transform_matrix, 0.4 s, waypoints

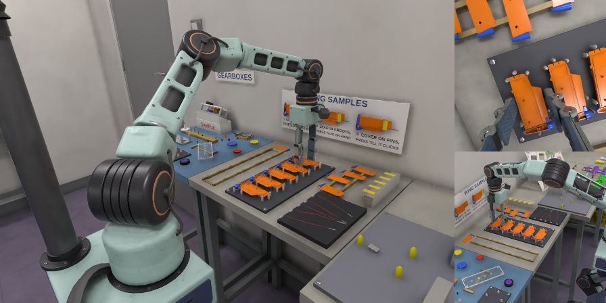R 631 72 27, 0 -1 -100, -100 6 0, 49. Base. Camera -116 -423 423, 59 71 -38, 75 -66 -7
matrix: -0.061 -0.998 -0.003 0.631 -0.998 0.061 -0.012 0.072 0.012 0.002 -1.000 0.027; gripper: 0.049
base: 0.000 0.000 0.000

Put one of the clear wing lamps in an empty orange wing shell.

matrix: -0.061 -0.998 -0.002 0.631 -0.998 0.061 -0.013 0.073 0.013 0.001 -1.000 0.027
